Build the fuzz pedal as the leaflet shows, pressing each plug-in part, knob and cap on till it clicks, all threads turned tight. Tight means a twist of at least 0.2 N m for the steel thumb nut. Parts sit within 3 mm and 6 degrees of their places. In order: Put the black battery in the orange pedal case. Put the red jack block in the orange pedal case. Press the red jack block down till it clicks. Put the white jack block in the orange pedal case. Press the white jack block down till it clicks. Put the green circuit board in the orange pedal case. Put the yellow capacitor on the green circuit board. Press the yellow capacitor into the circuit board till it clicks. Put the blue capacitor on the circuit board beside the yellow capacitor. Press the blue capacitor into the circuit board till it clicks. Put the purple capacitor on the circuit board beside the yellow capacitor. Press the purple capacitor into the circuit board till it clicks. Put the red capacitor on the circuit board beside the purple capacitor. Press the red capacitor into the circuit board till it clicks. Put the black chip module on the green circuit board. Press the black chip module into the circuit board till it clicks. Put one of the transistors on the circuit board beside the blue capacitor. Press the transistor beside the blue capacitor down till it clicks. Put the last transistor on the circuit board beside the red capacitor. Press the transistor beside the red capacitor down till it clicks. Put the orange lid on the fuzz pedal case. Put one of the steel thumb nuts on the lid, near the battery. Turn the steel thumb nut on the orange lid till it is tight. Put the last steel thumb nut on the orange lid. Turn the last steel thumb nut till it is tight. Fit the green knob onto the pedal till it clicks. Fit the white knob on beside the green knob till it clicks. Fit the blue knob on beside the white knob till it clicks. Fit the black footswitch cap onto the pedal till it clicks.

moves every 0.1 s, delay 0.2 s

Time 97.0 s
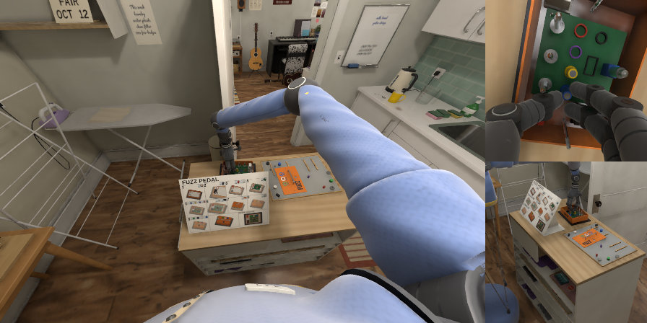C547 R480702425510599490519488402005t500484677i515515679m485509676e550559382

Rt500498500m500503501
Rm500504501
Ri500500499m500504501
R499498499
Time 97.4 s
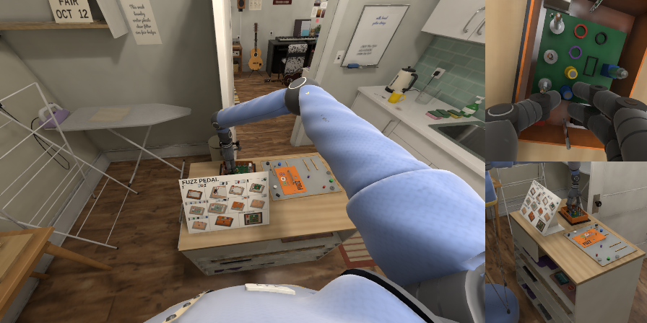C547 R481702425510599490519488402012t500481677i515518679m485513677e550559382

R499497499m500502501
hold
hold
hold
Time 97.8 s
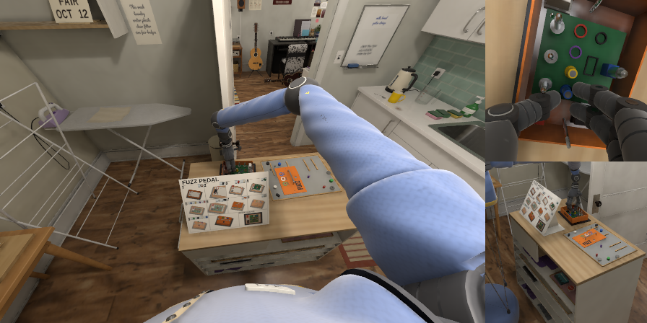C547 R481701425510599490519488402013t500481677i515517678m485517678e551559382

R501487495501502501500
R503478491503504502500
R505484486507510505500
R506498483509515507500
R505505488506511506500
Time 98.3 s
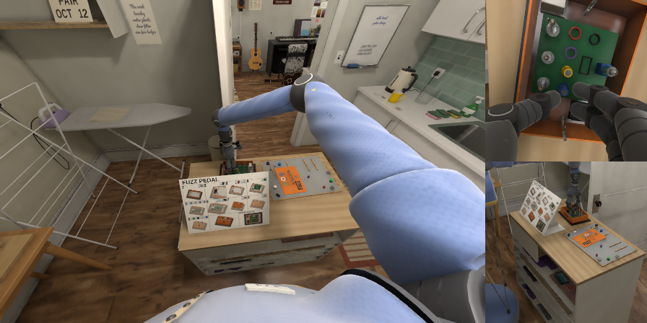C547 R481697424508599492516490402013t500481677i515517678m485517678e556556382

R501507496
R498509500
R498510500
R499510498
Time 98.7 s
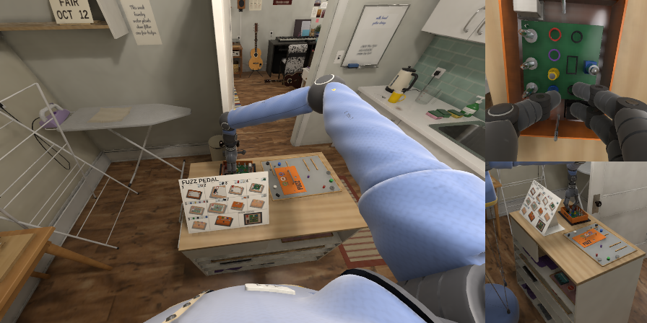C547 R482698421500600500502500400011t500483676i515517678m485517678e569558382

Rt500496502
Rt500495503
Rt500494503
R500505496t500493504
